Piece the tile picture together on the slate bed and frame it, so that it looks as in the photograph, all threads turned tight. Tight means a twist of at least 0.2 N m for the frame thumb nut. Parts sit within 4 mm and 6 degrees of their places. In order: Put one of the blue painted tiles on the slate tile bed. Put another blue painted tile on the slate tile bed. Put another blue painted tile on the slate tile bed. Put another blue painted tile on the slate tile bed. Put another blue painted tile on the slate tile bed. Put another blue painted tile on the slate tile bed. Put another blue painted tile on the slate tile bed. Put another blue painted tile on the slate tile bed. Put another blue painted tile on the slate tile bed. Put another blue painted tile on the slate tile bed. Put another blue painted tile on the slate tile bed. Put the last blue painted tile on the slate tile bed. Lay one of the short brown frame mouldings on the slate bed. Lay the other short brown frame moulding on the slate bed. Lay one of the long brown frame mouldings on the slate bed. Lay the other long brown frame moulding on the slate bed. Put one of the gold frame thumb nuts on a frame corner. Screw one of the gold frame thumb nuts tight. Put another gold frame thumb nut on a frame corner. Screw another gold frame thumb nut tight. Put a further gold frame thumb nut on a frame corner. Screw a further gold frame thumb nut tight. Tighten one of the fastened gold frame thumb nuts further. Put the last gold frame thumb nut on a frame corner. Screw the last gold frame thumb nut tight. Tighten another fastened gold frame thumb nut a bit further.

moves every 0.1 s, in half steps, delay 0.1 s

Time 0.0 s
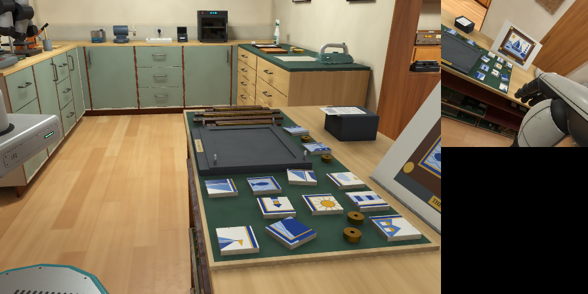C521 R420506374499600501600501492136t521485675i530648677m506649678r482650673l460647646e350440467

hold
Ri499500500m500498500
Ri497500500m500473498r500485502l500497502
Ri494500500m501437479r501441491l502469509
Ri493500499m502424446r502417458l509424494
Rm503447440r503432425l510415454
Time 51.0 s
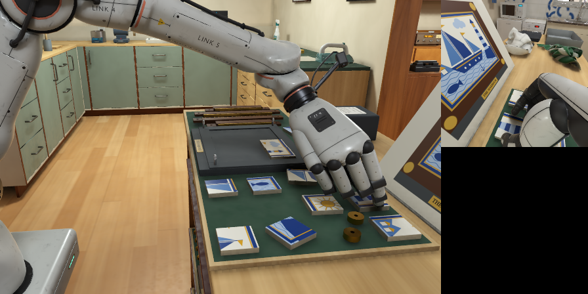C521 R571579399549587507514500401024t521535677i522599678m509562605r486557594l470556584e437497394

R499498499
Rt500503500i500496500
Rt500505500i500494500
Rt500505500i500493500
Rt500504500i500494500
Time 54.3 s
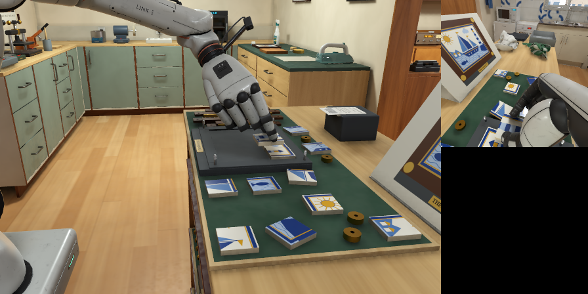C521 R527564444551586506513499401019t521538677i522593678m509564589r486561580l469559572e415490400

R475508521t502519495
hold
hold
hold
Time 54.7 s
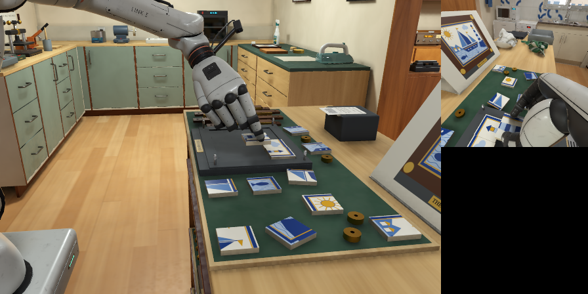C521 R524566447550586506513500401019t521538677i522593678m509564589r486561580l469559572e415490401

R497512497501498501500
R494526497
R496532496
R497528497
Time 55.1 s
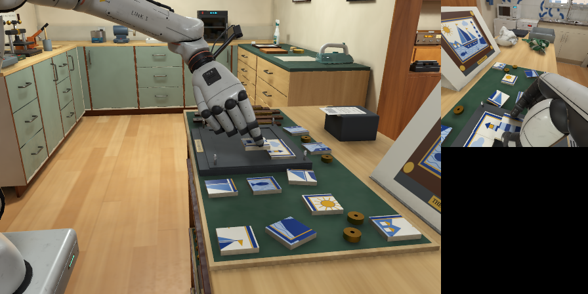C521 R523569447550587507514500401019t521538677i522593678m509564589r486561580l469559572e415490401

R499522499
R499516499
R501512499
R503508497
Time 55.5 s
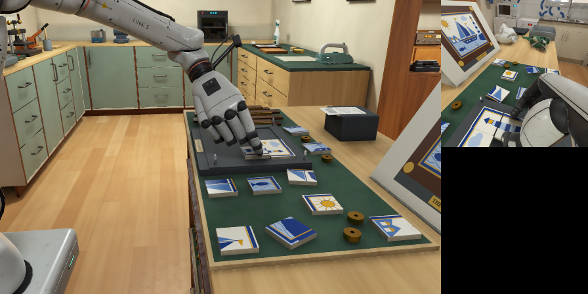C521 R523575447550586507514500401019t521538677i522593678m509564589r486561580l469559572e416490402

R503502494
R502500493i502482495
R500500494t501514496i502487496m500500503r500499502l501499502
Rt500505499i500497499m500499506r500495505l501499505
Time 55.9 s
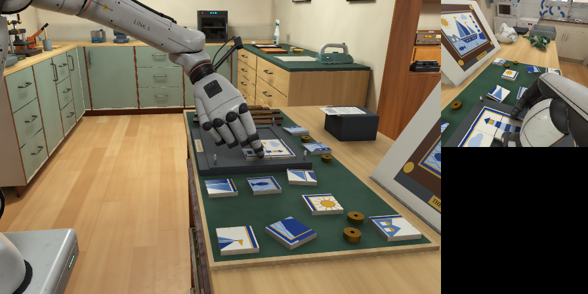C521 R524575446550587507514500401019t521538677i521592678m509564589r486561580l469559573e416490402

Rt500499500i500504500m500498513r500497512l502496508
Rt500498500i500505500m500499508r500498510l501498509
Ri500505500l500499506
Rm500500503r500500503l500500503
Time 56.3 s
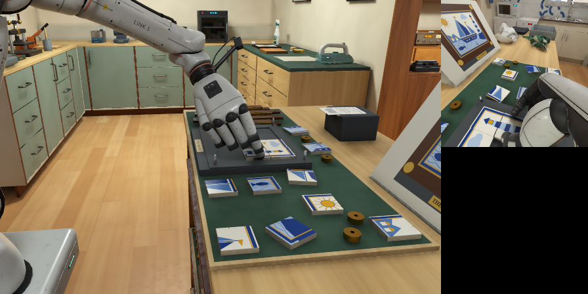C521 R524575446550587507514500401022t522537677i522597678m509562600r486557592l470556583e416490402

Rt499498500i499500500m500500503l500500502
Rm500500503
Ri500499500m500500503
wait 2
R499492499
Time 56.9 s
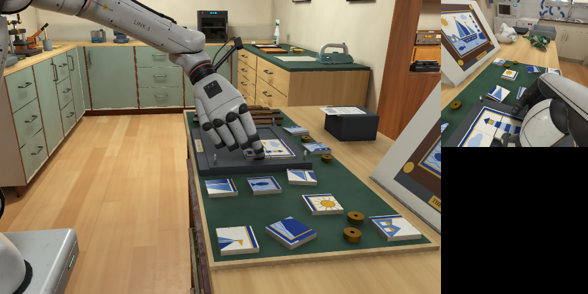C521 R524575446550587507514500401023t521535677i522598678m509562605r486557594l470556585e416490402

R499482499
R500466497
R499454490500498500500i499500500
R494460464500484500500
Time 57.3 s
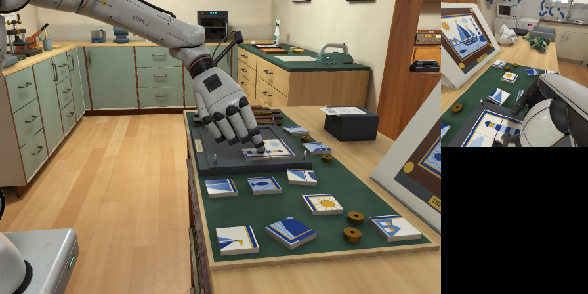C521 R524569445550587507515500401023t521535677i522598678m509562605r486557594l470556585e415490400

R490474435500468500500
R488484415500458500500m499500501
R486486408500454500500
R485488406500454500500
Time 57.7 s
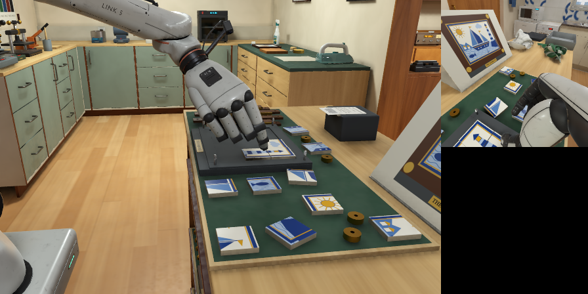C521 R522566431545587521542500409024t521535677i521598678m509561605r486557594l470556585e398485382

R485490406501456499500
R486494413500460497500
R489496422499462499500
R490496435499468499500
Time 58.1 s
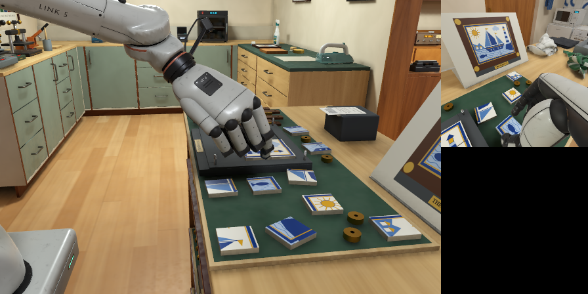C521 R519565415537587534566501425024t521535677i521598678m509561605r486557594l470556585e382487372

R494496448499476499500
R495498457499482499500
R497498462499484499500
R495500466499486499500
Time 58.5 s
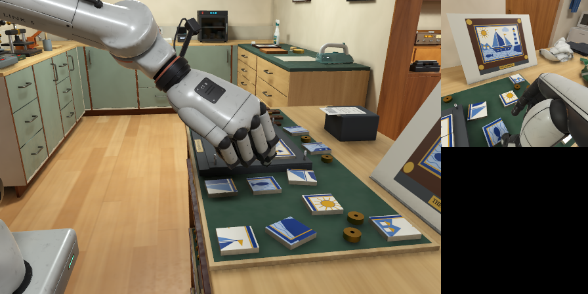C521 R517565405530587540579501439024t521535677i521598678m509561605r486557594l470556585e371489374

R496498467499486499500i501500500
R496498470500488500500
R498498472500488500500
R498500472499488499500
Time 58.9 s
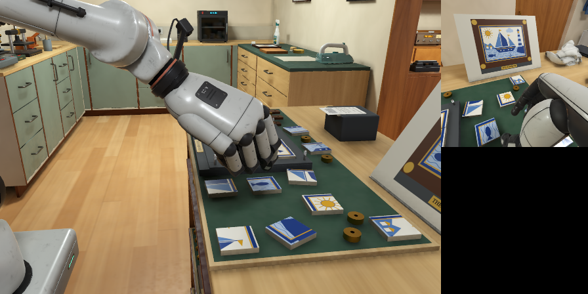C521 R516564399526586543585501447024t521535677i522598678m508561605r486557594l470556585e368490377

R498500472499488499500i499500500
R496500473499486501500
R496500473500486500500
R498500472500486500500
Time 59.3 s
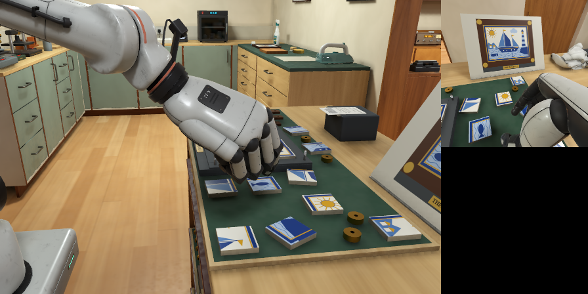C521 R515564394521587545590501457024t521535677i522598678m508561605r486557594l470556585e369489381

R498500469500486500500
R496500467500484500500
R495502463499482499500
R495504460499480499500
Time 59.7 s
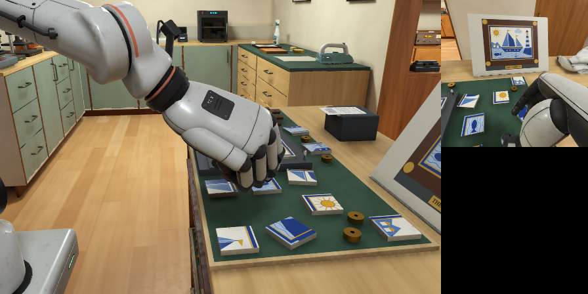C521 R514565386515587548595500469024t521535677i522598678m508561605r486557594l470556585e374488385

R497504456500478500500
R497508450499474501500
R496510446499470501500
R493512440500468500500
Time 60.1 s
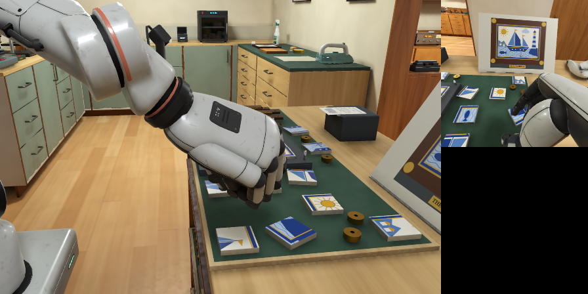C521 R513566378507587549599500485024t521535677i522598678m508561605r486557594l470556585e381487386

R493516435500466500500
R494518439501468501500
R495514452501474501500
R496508473499486501500
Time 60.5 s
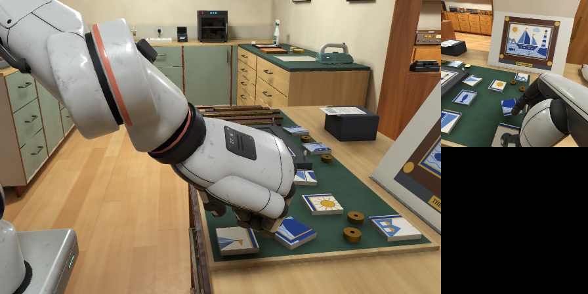C521 R511569365496586550600499509024t521535677i522598678m508561605r486557594l470556585e396485380

R497504491499496501500
hold
hold
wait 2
R500500503
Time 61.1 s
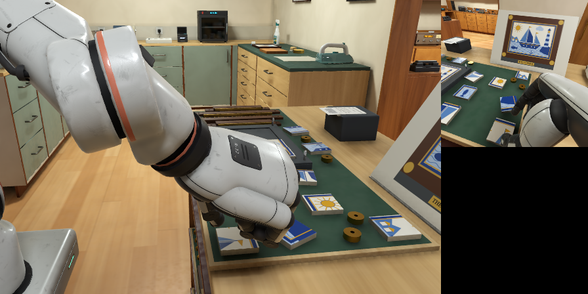C521 R510570363494587550599500513024t521535677i522598678m508561605r486557594l470556585e400485377

hold
R500500503
hold
hold
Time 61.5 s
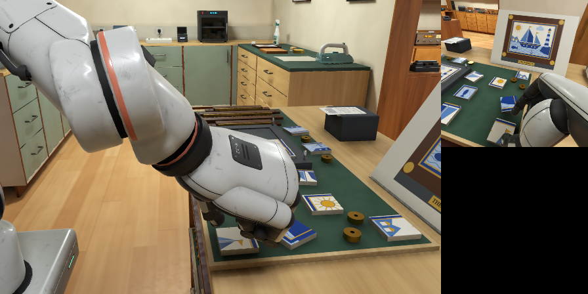C521 R510570363494587550599500513024t521535677i522598678m508561605r486557594l470556585e400485377

hold
R498516510500498500500
R498534518500496500500
R497542523
R495538521
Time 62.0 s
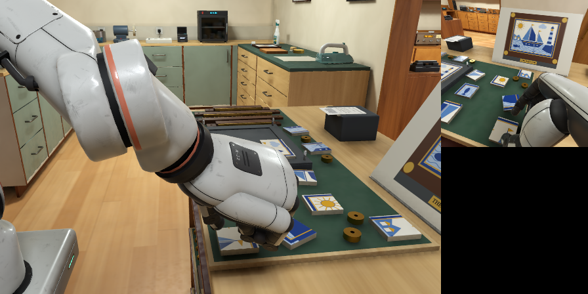C521 R510573365493587550599500514024t521535677i522598678m508561605r486557594l470556585e401485376

R497526517
R497516511
hold
hold
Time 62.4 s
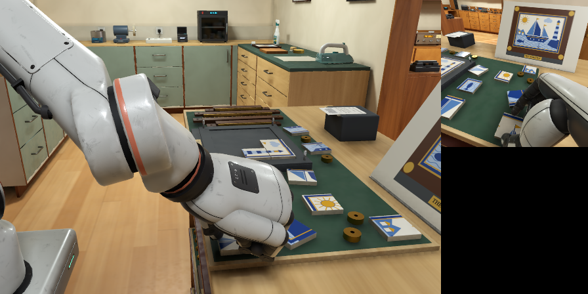C521 R510580369493586550599500515024t521535677i522598678m508561605r486557594l470556585e401485376

hold
Rt501505500i500495500
Rt500505500
Rt500505500i499494500
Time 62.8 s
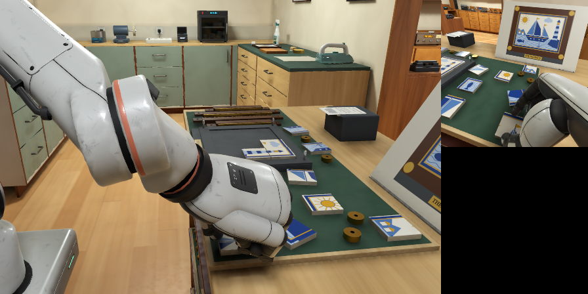C521 R510580369493587550599500514020t522537677i522596678m508561605r486557594l470556585e401485376

Rt500505500i500494500
Rt500501499i500498499
Rt500510497i501488496m500500498r500500498l500500498
Rt501519495i503480494m500499495r500500496l501500496
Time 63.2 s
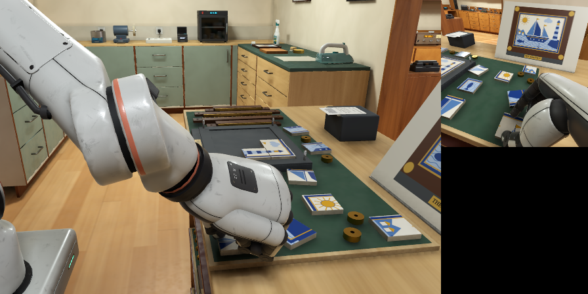C521 R510580369493587550599500514017t522539676i522594678m509562605r486557593l470556584e401485376

Rt502526492i504473491m500500495r500500496
Rt502528492i504472491m500500495r500500496l501501496
Rm500500495r500500496l501501496
R499496501r500501496
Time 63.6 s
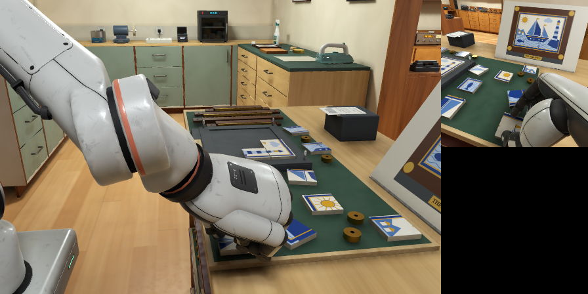C521 R510580369493587550599500514017t522540677i522594678m509562599r486557588l470556580e401485376

R499492501t502526492m500500496r500501496l500501497
R500478500t501523493i503476493m500500496r500501496l500501497
R499460499t501516496i502484496m500500496r499501496l500501497
R499446499t500511497i501488497m500500496r499501496l500501497
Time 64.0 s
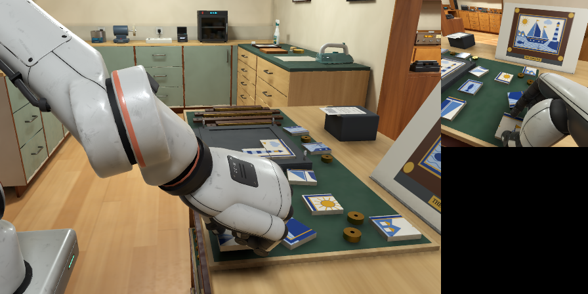C521 R510575369493587549599500514017t522539677i522594678m509561593r486558583l470558575e399485377

R500438500m500501497l500501497
R499448501t500512497i501487497m500502498r500502498l500501498
R499474501t501515496i502484496m500502498
R500494500t501518496i503482495r500502499
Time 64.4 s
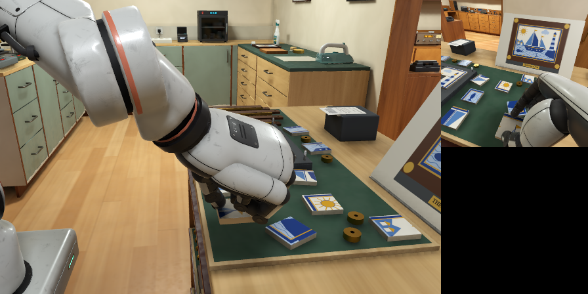C521 R509566369493587549599500514018t522539677i521594678m509563589r486560579l469559572e396485379

Rt501520495i503480494
Rt501522494i503478493
Rt502521494r499501500
R500498506t502520494i503479494
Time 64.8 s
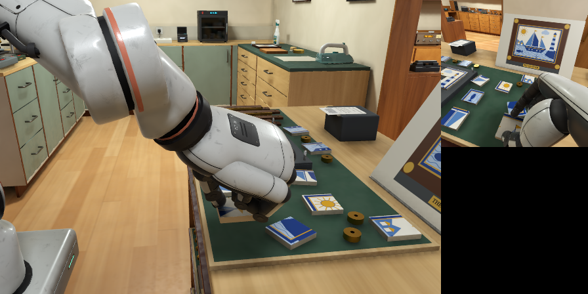C521 R510566369493587549599500514018t521539677i521594678m509564589r486560579l469559572e397485379

R506494530
R513490560
R518486594
R523484616
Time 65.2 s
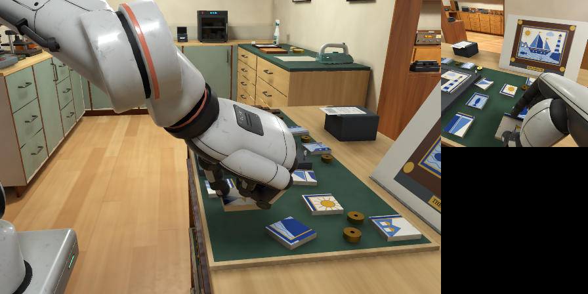C521 R512565378492587549599501514018t521539677i521594678m509564589r485561579l469559572e395485380

R525486628
R527490629501502499500
R525494631
R525496631
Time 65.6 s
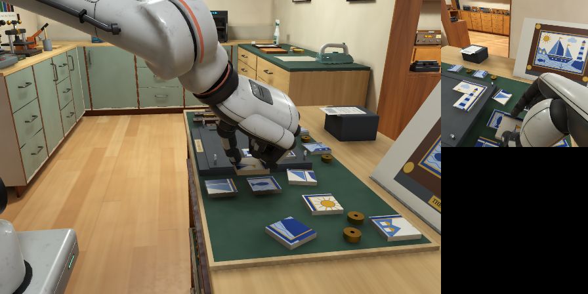C521 R519562408492587549599501515018t521539677i521594678m509564589r485561579l469559572e392485380

R525496631
R525496628503502497500
R527498629
R525498628
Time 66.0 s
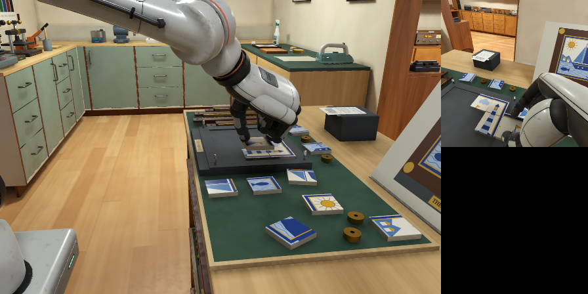C521 R525562436492587548599501514018t521539677i521594678m509564589r485561579l469559572e398485380

R525502631
R525506628
R524512624
R522512612504502499500
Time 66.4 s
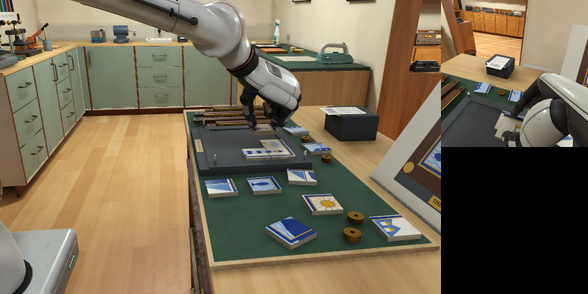C521 R530564460492587548599501514018t521539677i521594678m509564589r485561579l469559572e407486384

R516510589
R511508561
R505502531
R503498509503502497500
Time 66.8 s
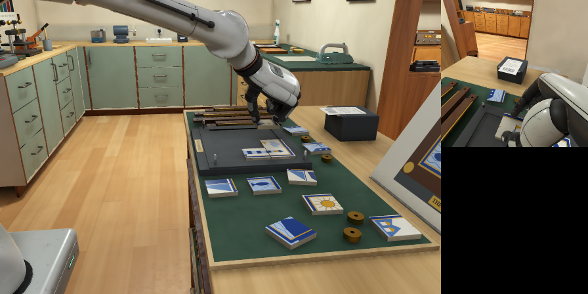C521 R534566477492587549599501514018t521539677i521594678m509564589r485561579l469559572e417488390

hold
hold
hold
hold
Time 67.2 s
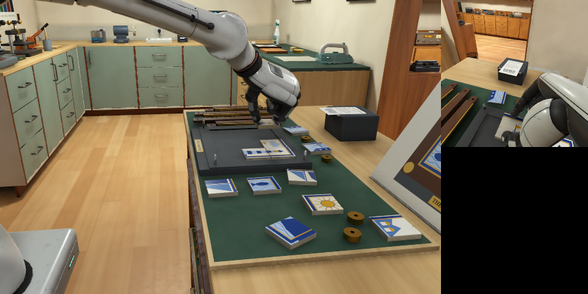C521 R534566478493587550599500513018t521539677i521594678m509564589r485561579l469559572e417488391

R499496496
R497496494
hold
hold
hold
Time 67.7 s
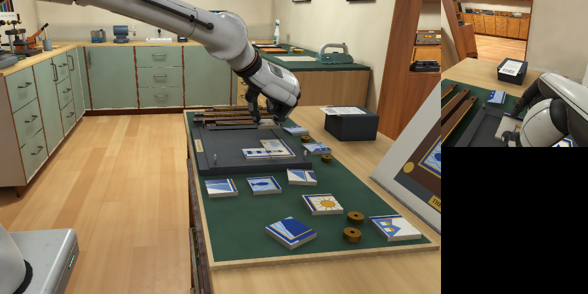C521 R534566478493586550599500513018t521539677i521594678m509564589r485561579l469559572e417488391

R500510500500498500500
R500524503
R500530503
R499526501
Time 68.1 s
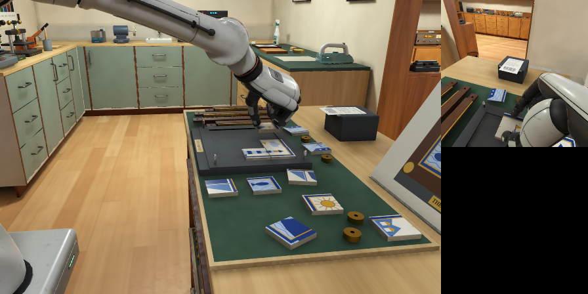C521 R534571478493587550599500514018t521539677i521594678m509564589r485561579l469559572e419489391

R499522499
R499518496
R499510493
R499506493
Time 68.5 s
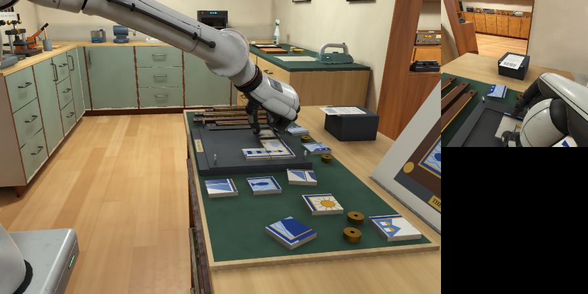C521 R534575478493587550599500514018t521539677i521594678m509564589r485561579l469559572e420489392

R502502496
R503500497i503480494
Rt501515496i502485496m500500503r500499502l501499502
Rt500505499i501496499m500498509r500499506l501497507
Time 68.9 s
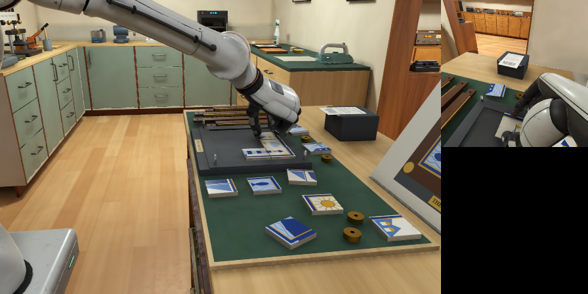C521 R535576478493587550599500514018t521539677i521594678m509564589r485561580l469559572e420489392

Rt500498500i500503500m500497512r501496510l501498508
Rt500496500i500503500m500499512r500497511l501498509
Ri500503500r500499507
Rm500500503r500500503l500499504
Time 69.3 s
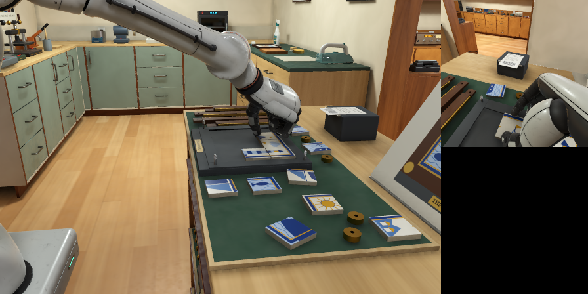C521 R535576478493587550599500514021t521537676i521597678m509561602r486557591l470556582e420489392

Rm500501502r500500502
Rr500500501
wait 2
R499490499
R499482499
R499464499
